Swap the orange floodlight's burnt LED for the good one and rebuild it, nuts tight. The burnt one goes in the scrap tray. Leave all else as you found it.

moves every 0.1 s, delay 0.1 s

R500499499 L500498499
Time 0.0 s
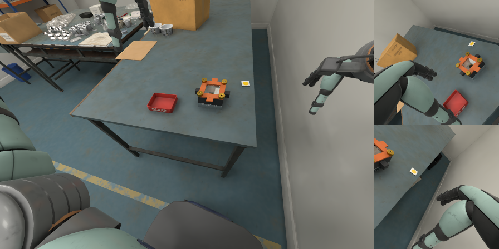C556 R570561307500600500537500593081t513490603i518589604m503590605e616512233 L474521316500600500464500407081t513510603i518411604m503410605e400512296

B502503500
B509511500
B517522500
B524532500
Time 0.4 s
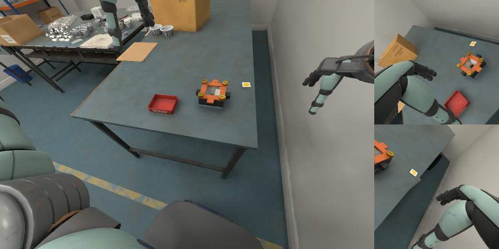C555 R570561308499600501537500593081t513490603i518589604m503590605e614512235 L474521317499600500464500407081t513510603i518411604m503410605e399512299

B530540499
B534545499
B536547500
B536547500
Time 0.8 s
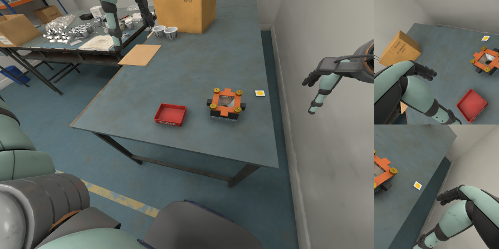C556 R570561307500600500536500593081t513490603i518589604m503590605e616512232 L474521316500600499464499407081t513510603i518411604m503410605e400512296

B534545500
L500498497 B530539500
B524531500
B517522500
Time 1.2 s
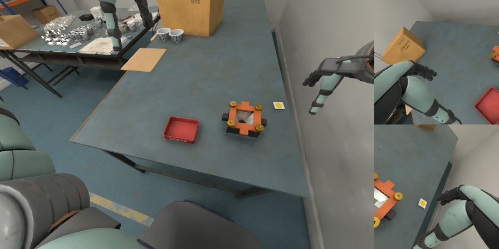C556 R570561306500600499536500593081t513490603i518589604m503590605e617512231 L474521316500600499464499407081t513510603i518411604m503410605e401511295

B508511500
hold
hold
hold
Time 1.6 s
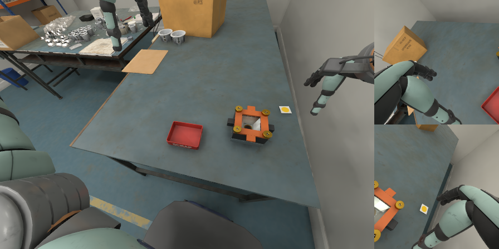C555 R570561306500600500537500593081t513490603i518589604m503590605e616512232 L475521315500600500464500407081t513510603i518411604m503410605e400511296

hold
hold
hold
hold
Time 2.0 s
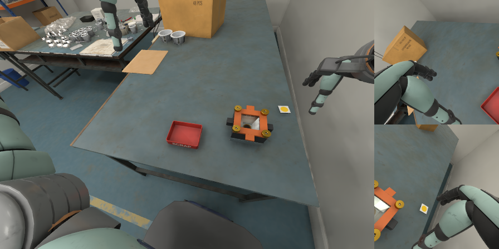C556 R570561307500600500537500593081t513490603i518589604m503590605e616512232 L474521316500600499464499407081t513510603i518411604m503410605e400512296

hold
hold
hold
R499499499
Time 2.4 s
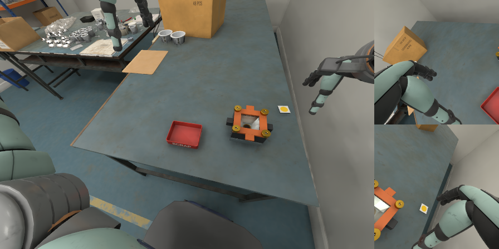C556 R570561307500600500537500593081t513490603i518589604m503590605e616512233 L474521316500600500464500407081t513510603i518411604m503410605e400512296

R496500498500500503500
R491502497499501508500
R485504496498502513500e501503501
R479505495497503518500e501503501
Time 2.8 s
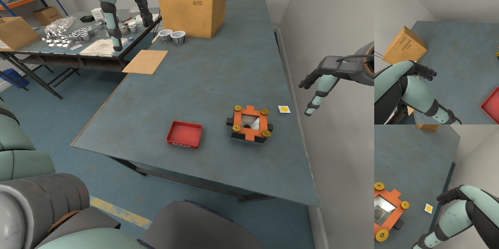C556 R566562306489599498538506592081t513490603i518589604m503590605e616513233 L474521316500600500464500407081t513510603i518411604m503410605e400512296

R472505493496505523500e502505501
R467503492494507529500e503508501
R463499491492510534500e504510501
R459493490489513539500e504509500
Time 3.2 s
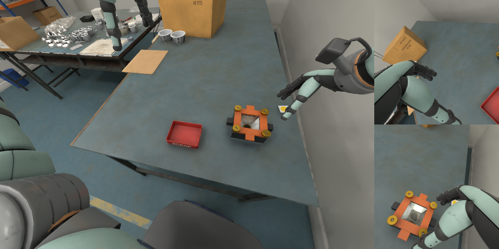C556 R552564303454589494540527588081t513490603i518589604m503590605e617515233 L474521316500600500464500407081t513510603i518411604m503410605e400512296

R457485491486516544500e504510500
R460477494483519548500e506514499
R465468498479523551500e506514498
R472462504474526554500e505514499
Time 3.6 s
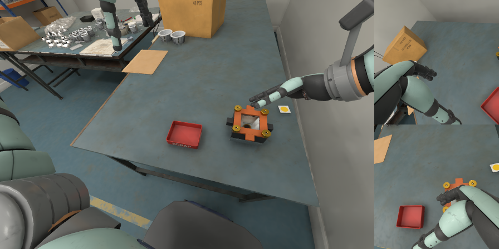C556 R531553301404529501523575561081t513490603i518589604m503590605e619520232 L474521316500600500464500407081t513510603i518411604m503410605e400512296

R483458511470528556500e506516499
R498457519466530558500e506516498
R511462526461531559500e506516498
R518473530454529560500e503515503
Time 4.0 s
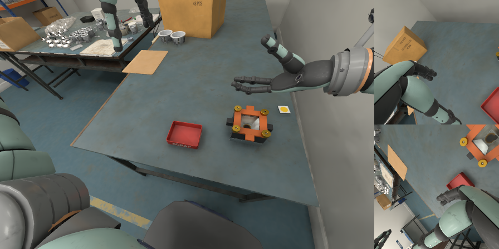C556 R529533311423460549463591516081t513490603i518589604m503590605e621525231 L474521316500600500464500407081t513510603i518411604m503410605e400512296

R522482535451527561500
R529486542454528560500
R536494544459530559500
R540507539460532557500
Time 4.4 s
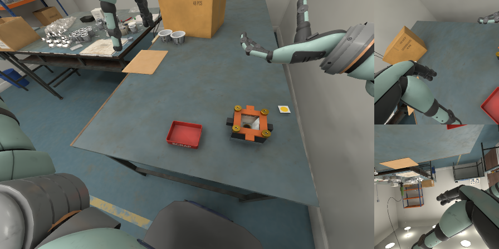C556 R544528331493474596404527501081t513490603i518589604m503590605e621532236 L474521316500600500464500407081t513510603i518411604m503410605e400512296

R540521530461531554500
R535532520462530551500
R528539511463530547500
R521542501464528542500
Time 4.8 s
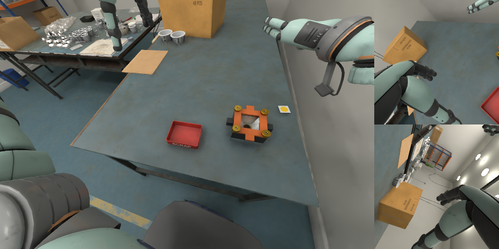C556 R560541341530535588414470542081t513490603i518589604m503590605e619537240 L474521316500600500464500407081t513510603i518411604m503410605e400512296

R514542493466526537500e494514511
R507539487468524532500e494516511
R503535483471522527500e494513510
R500529481474519522500e495511508
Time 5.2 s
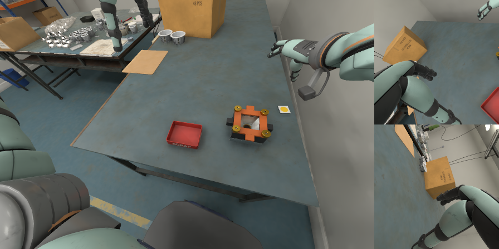C556 R565564335520590539463470588081t513490603i518589604m503590605e616543245 L474521316500600500464500407081t513510603i518411604m503410605e400512296

R497523481477515517500e495509507
R496517482481512513500e495508506
R497513485485510510500e496507505
R497509488488507507500e497506505
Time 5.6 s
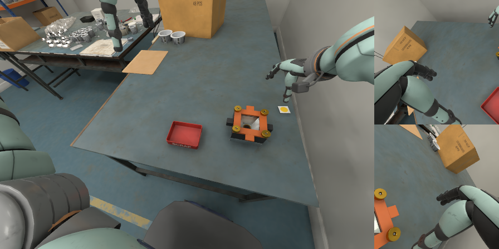C555 R563573327504600508486493599081t513490603i518589604m503590605e615547247 L474521316500600500464500407081t513510603i518411604m503410605e400512296

R498504492492504504500e497504504
R499501496496502502500
hold
hold
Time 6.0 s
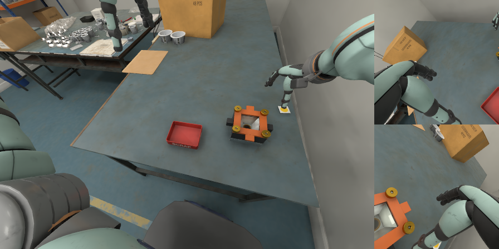C556 R563575324500600500491500600081t513490603i518589604m503590605e615548248 L474521316500600500464500407081t513510603i518411604m503410605e400512296

hold
R500498499
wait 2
R500497498
R500497497
hold
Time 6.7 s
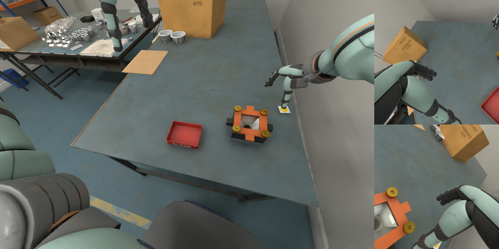C556 R563575324500600500491500600081t513490603i518589604m503590605e615547248 L474521316500600500464500407081t513510603i518411604m503410605e400512296

R500498499
hold
R500499499t500501500i500499500m500499500 Lt500499500i500501500m500501500
R500509499t500506501i500494501m500493500 L507506498500507500500t500494501i500506501m500507500
R500524499t500511501i500488501m500488500 L516516496500518500500t500489501i500511501m500512500
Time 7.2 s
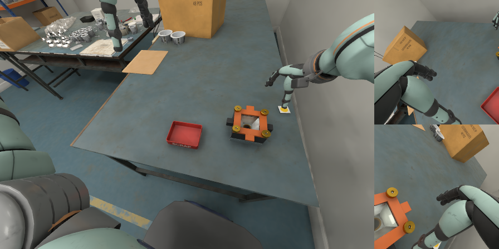C556 R563575324500600500491500600081t513490603i518588605m503589605e615548248 L475522316500600500462500407081t513510603i518412605m503411605e400513297

R500529499t500515501i500486501m500488500 L522523496500524500500t500485501i500514501m500512500
R500525499t500513500i500488500m500488500 L525526496500527500500t500487500i500512500m500512500
R500514499t500512500i500489500m500488500 L525527495500528500500t500488500i500511500m500512500
R500504498t500511500i500490500m500488500 L525527494500528499500t500490500i500510500m500512500
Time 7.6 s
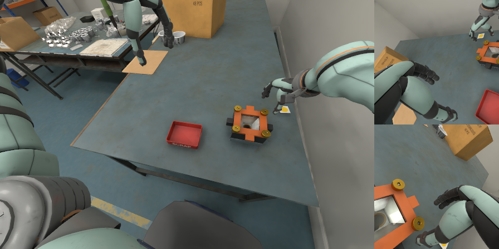C556 R562587324500600500491500600056t513506605i518573606m503575605e615555246 L485533315499600500431499428055t513494605i518427606m503426605e402522303

Rt500511500i500494500m500497500 L525526494500528499500t500489500i500506500m500503500
Rt499500500i500499500m500499500 L525527495500528500500t500499500i500501500m500501500e519534521
Rt500503500i500496500m500498500 L525527496500528500500t500499500i500502500m500501500e524537521
Rt502522494i500483496m500490498 L525527496500527499500t501480495i500516497m500510498
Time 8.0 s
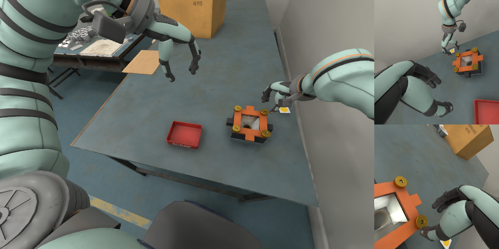C556 R562587324500600500491500600040t513514605i518566606m503568605e615555246 L496545313499600500407499464040t513486605i518434606m503432605e410535311

Rt500501500i500499500m500497500 L525527495500527499500t500499500i500502500m500503500
L525527495500528500500m500501500
L525526494500528500500
L525526495500528500500
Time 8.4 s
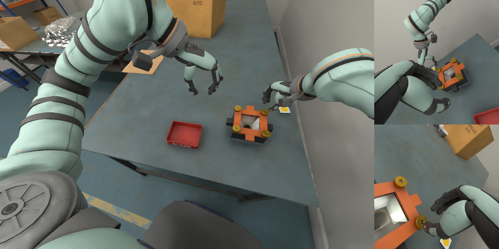C556 R562587324500600500491500600033t513518604i518562605m503564605e615555246 L507558311500600499400500506033t513482604i518438605m503437605e422550317

L525527495501528500500
L525527495501527500500e537530503
L525526495501527499500
L525527495500528499500
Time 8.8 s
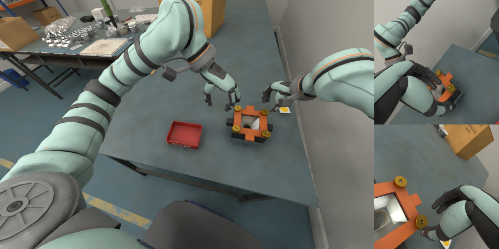C556 R562587323500600500491500600037t512515605i518564606m503564605e615555246 L519571309500600500412500547036t513485605i518436606m503436605e438562318

L525527495500528500500
L524526496501527500500
L521522496501524499500
L516517496501519499500
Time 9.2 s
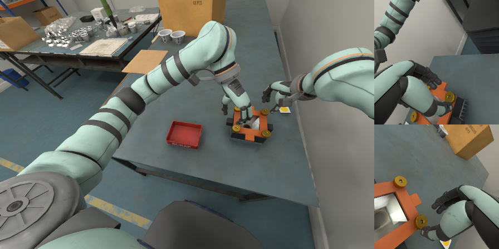C556 R562587323500600500491500600037t512515605i518564606m503564605e615555246 L530583308500600499439500579037t513485605i518436606m503436605e454567317

L509510497501511500500
hold
L500499499
hold
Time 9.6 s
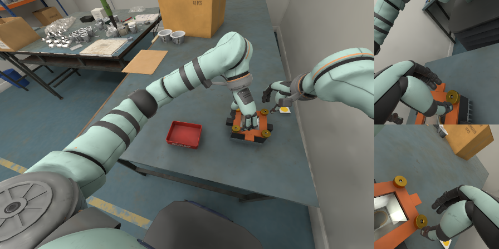C556 R562587323500600500491500600037t512515605i518564606m503564605e615555246 L533587307500600500451500587037t513485605i518436606m503436605e458568316

hold
hold
L498497499
R499499500 L498496499
hold
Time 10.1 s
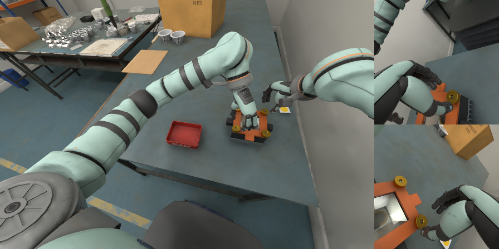C556 R562587323500600500491500600037t512515605i518564606m503564605e615555246 L533587307500600500451500587037t513485605i518436606m503436605e458568316

hold
R499507499 L498508499
R498516498 L498518498
R498517498 L499518499
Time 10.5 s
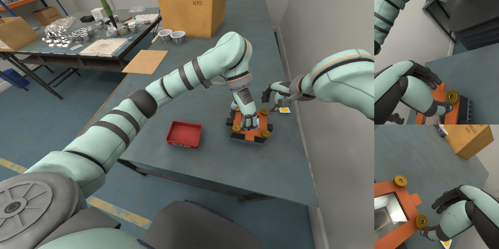C556 R562590324500600500491500600037t512515605i518564606m503564605e614557246 L533590307500600500451500587037t513485605i518436606m503436605e457570315

R499512499t500504500i500496500m500497500 L499513499t500497500i500503500m500502500
R499506499t500509500i500491500m500491500 L499507499t500491500i500509500m500508500
Rt500512500i500488500m500488500 Lt500488500i500512500m500512500
Rt501508499i500495499m500498499 Lt500496499i500503499m500501500
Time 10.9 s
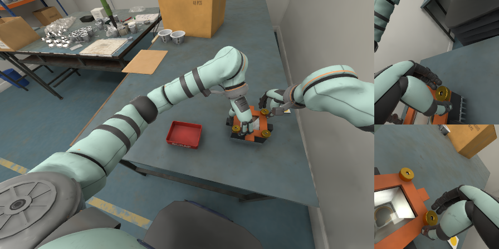C556 R562595323500600500491500600027t512520605i518559606m503559605e614559245 L533595307500600500451500587027t513481605i518441606m503440605e457573314

Rt502517495i500490497m500496498 Lt501488497i500508498m500503499
Rt503526489i499484493m500493496 Lt502477491i499514494m500504497
Rt503528488i499482493m500491497 Lt503472489i499518494m500508497
R500498500500495500500i499481493m501491497 L499498499500495500500i499518493e499506498
R500497499500488500500t503527489m501491497 L499498499500487500500t503473489i499519493m501508497
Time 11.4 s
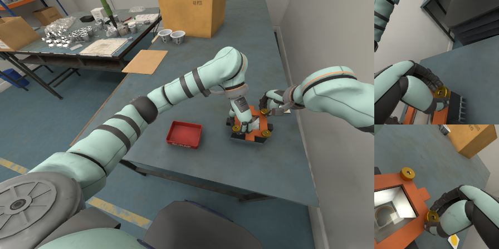C556 R562595323500600500490500600019t513525604i518556605m503556604e614560245 L533595307500600500451500587019t513476604i518444605m503444604e457573314

R499497499500479500500 L500498499500479500500
R499498499500470500500 L499498499500471500500t504474489
R499498499500462500500 L499498499500462500500
R500498499500456500500 L500498499500456500500e479511496
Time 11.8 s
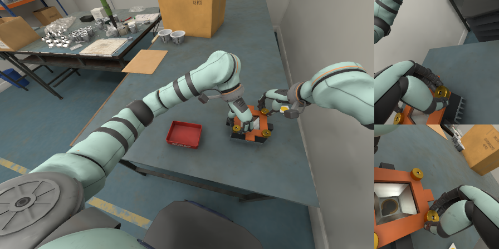C556 R562595323500600499453501588019t512525604i519555605m503556605e615561244 L533595307499600500421499562019t512476604i518444605m504444604e448578313

R500498499501454500500 L499498499500454499500
R499498499501453500500 L500498499500453499500e488503498
R499498499500453500500 L500498500500454500500
R499498499500453500500 L500498500500454500500e504495503
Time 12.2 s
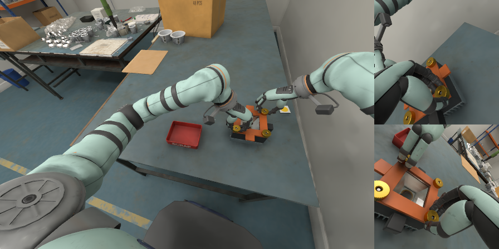C556 R562595323500600500407500537018t512525604i519555605m503556605e609563252 L533595307500600500400500495019t512476604i518444605m504444604e443579313

R499498498500453500500 L500498500500453500500t505473489
R499498498500456499500t503521492i498486495m500493498 L500498500500456500500t504479492i499514495m500506498
R499498499501473499500t501507498i499496499m500498499 L500498500500473500500t501493498i499505499m500502500
R499498498500491499500t501500500i500501500m500501500 Lt499500500i500499500m500499500
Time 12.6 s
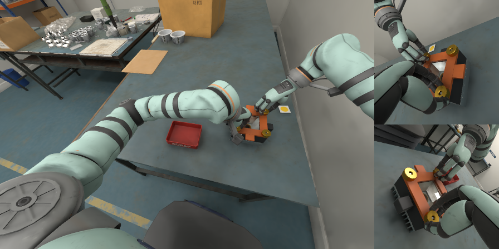C556 R562595323499600500404499473019t512524604i518555605m503555605e598559262 L533595307500600500423500436019t513476604i519445605m504445604e448574315

R499498498t500499500i501501500m500502500 L500498499500499500500t499501500i500498500m500498500
Rt500499500i501502500m500502500 Lt499501500i500498500m500497500
Rt500499500i500503500m500503500 Lt500501500i500498500m500497500
Rt500494499i500506500m500506500 Lt500506499i500495500m500494500
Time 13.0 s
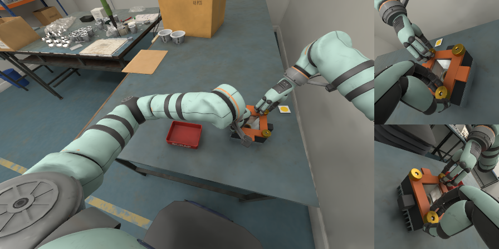C556 R562595323500600500405500469024t512521605i519557605m503558605e597559263 L533595307500600500425500433024t512479604i519442605m504443604e449574315

Rt500492499i499506500m500507500 Lt500508499i500494500m500494500
Rt500493500m500504500 Lt500506500m500496501
Rt500497500 Li499498500m500498501
R499497499500514500500 L499498499500513500500t501500501i499499500e493509496
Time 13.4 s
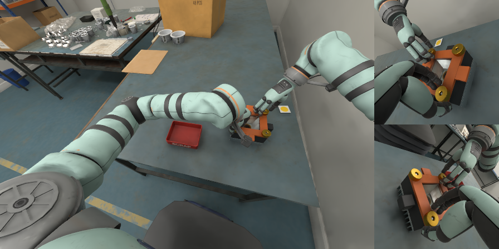C556 R562595323500600500405500469037t512514604i518563605m503564605e597559263 L533595307500600500425500433037t512486604i519437605m504437605e449574315

R499495499500537500500i500501500 L499495499500537500500
R500494499500553500500 L499495498500553500500
R500496500501558500500e529509467 L499496499500558500500e493509496
R499498500501558500500e524503472 L499497500500558499500e506506497
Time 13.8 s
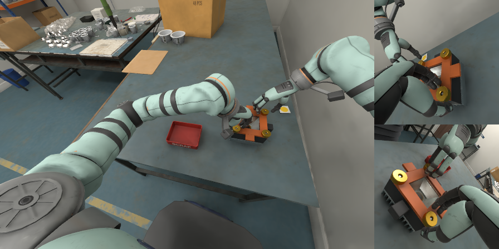C556 R563594324501600499404501529038t512514604i518564605m503564605e610562250 L533594307499600500401499487037t513486605i518436605m504436605e443578313

R499499500500558500500 L499499500500558499500
R499498500501553501500 L499499499500554499500
R499497499501545501500 L499498499500546499500e526491502
R499499499501536501500t501505500i500495500m500495500e498498503 L499499499500536500500t500494500i500505500m500506500
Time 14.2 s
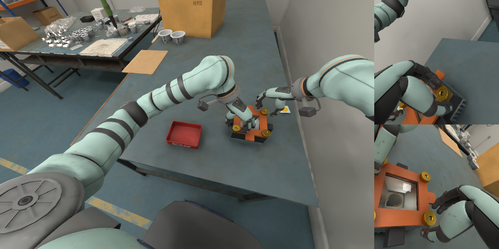C556 R562594324501600499457501590038t512514604i518564605m503564605e616557244 L533594307500600500424500565037t513485605i518436605m504436605e451576314

R499502500501527500500t501511500i500489500m500490500 L499502499500526500500t500488500i500511500m500511500
R499502499500517500500t500511500i500488500m500489500 L499502499501516500500i500512500m500511500
R499500499500507500500t500501500i499499500m501500500 L499500499501507500500t500494499i500503499m500502499
R499499499500502500500t501505499i499498499m500501500 Lt501489496i500505498m500503498
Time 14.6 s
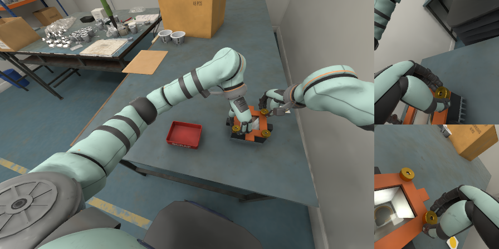C556 R562595324500600500491500600022t512521604i518556606m503555605e615558246 L533595307500600500451500587021t513478605i518444606m504444606e456573314

Rt502513496i499493497m500499499 Lt501481493i500509496m500505497
R499499499500486500500t502518494i500488496m500495498 L499499499500486500500t501484495i500509498m500505498
R499498499499462500500t502517495 L500499499500462501500t500489497i499506499m500504499
R500498499500447500500t502518495i500487497m500495499 L500498499500447501500e471516496
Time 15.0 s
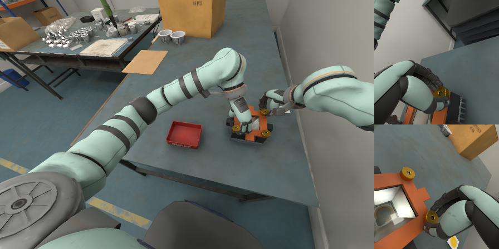C556 R562596324500600499474501597020t513523603i518556605m503555604e615558244 L533596307500600500437500578020t513476604i518445605m503444605e451576314

R500498500501442500500t501517495 L500498499500443499500t501486496i499507498
R500498500500442500500i499487496 L500499500501442499500t502484495i499509497m500506498e479507498
R500498500500442501500m501495498 L500499500500442500500t502482494i500510496
R500498500500441501500 L500499500500442500500e503494503
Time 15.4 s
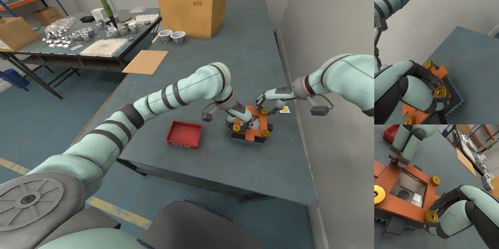C556 R563595324501600499409501542019t514524604i519556605m503555605e610561252 L533595307499600500400499501020t513476604i518444605m503444605e443578314

R500498499500441500500 L500499500500441500500
R499498499500455500500t500509498i499493498m500497499 L500498500500454499500t501492498i499505499m500503499
R499498499500479500500t501500500i500500501m499500500 L500498500500479499500t500501500i499500500m500500501
R499497499500508499500t500499500i500501500m500501500 L500497499500509500500t500501500i499499500m500499500
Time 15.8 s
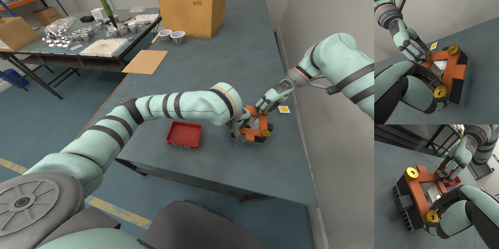C556 R562595324499600500404499471020t514523604i519556605m503555605e597558263 L533595307500600500425500434020t513476604i518444604m503444605e448573315

R499495499500537498500t500499500i500502500m500502500 L499495499500537500500t500501500i500498500m500498500
R499494499500553499500t500499499i500502499m500503500 L499494499499553500500t500502500i500498500m500497499e482514495
R500496498500558500500t500498500i500503500m500503500 L499496499499558500500t499502500i500498500m500497500e492512495
R500498498500559500500t500494500i500506500m500507500 L499498499499558499500t499506500i500494500m500494500e504506498
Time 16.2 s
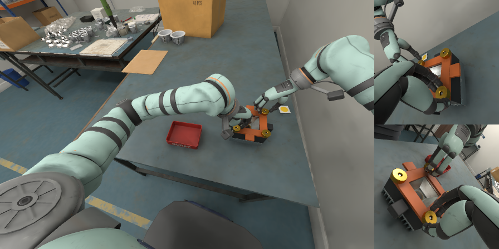C556 R562594324501600500401501517024t514521604i519558605m503557605e607560254 L533594307499600500403499476024t513478604i518441605m503442605e443576314

R499498499501559501500i499505500e518494478 L499498500500558499500t500506500i500495500
R498498500501553501500t499495500 L499498500500553499500t500505500m501497500
R498498500501545501500 L500498499500546499500
R499500499501536501500t499507500i500494500m500494500 L499500499500536500500t500493500i500505500m501506500
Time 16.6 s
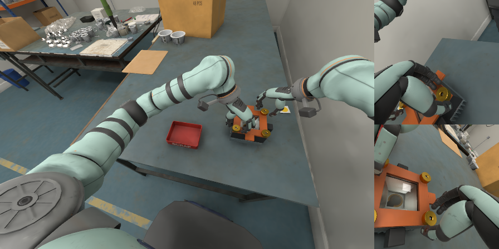C556 R562594324501600499457501590036t513515604i518563605m503564605e616556244 L533594307500600500424500565036t513484604i518436605m503436605e451575315

R500502499500527500500t500512500i500488500m500489500 L499501500500526500500t500488500i500511500m500512500e520495500
R499502500500517500500m500489500 L499502500500517500500i500511501
R499500500500508500500t500504500i500497500m501499500 L499501499501508500500t500499500i500500501m500500499
R499499499500502500500t502511497i499495498m501501499 Lt500493498i499500499m500499499
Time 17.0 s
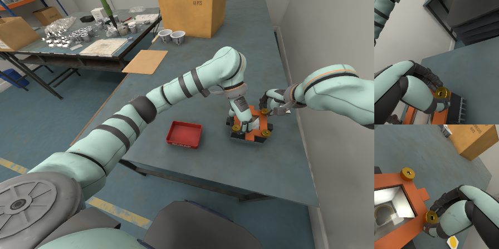C556 R562595324500600500491500600022t512521605i518556606m503555605e615555246 L533595307500600499451500587021t513478605i518444606m503445606e457573315

Rt503519494i499491496m501498498 L500499499500499500500t501485495i499505497m500502498
R499499499500486500500i499489496 L500499499500485500500t501481493i499509496m500505498
R499499499500462500500t503520494i499487496m500494499 L500499499500462500500t501483494
R499499499500447500500t503519494 L499498499500447500500t501482494i500511497m500507498e469515496
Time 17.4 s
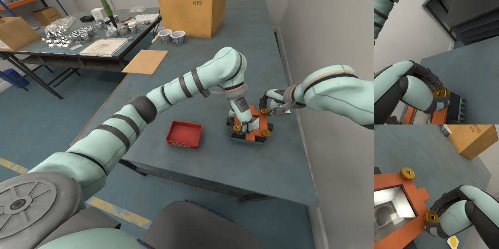C556 R562595324500600499474501597020t512524604i517556605m504556604e616556244 L533595307499600500437500578020t514476604i517443604m503443605e451575314

R500499499500443500500i500486496e491515509 L500498499500442500500
R500499499500441501500 L500499500500442500500t501483495
R499499499500441501500t502518494 L500499500500442499500e490499501
R499499499500441500500 L500499500500442500500
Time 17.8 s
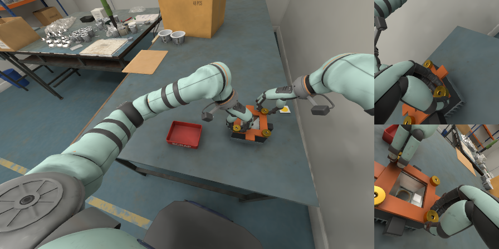C556 R563595324500600499409500542020t513524604i518557605m503556605e610560251 L533595307499600500400499501019t514475604i518443604m503443605e442577314

R499499499500442500500 L499499500500442500500e517489504
R499499499500455500500t501509497i499493498m500497499 L499498501501455499500t500491498i499505499m500504499
R499498499501479499500t501500500i500501500m501500500 L500498500501479499500t500500499i499500500m501500500
R499497499500508498500t500499500m500501500 L499497499499508500500t500501500i500499500m500499500
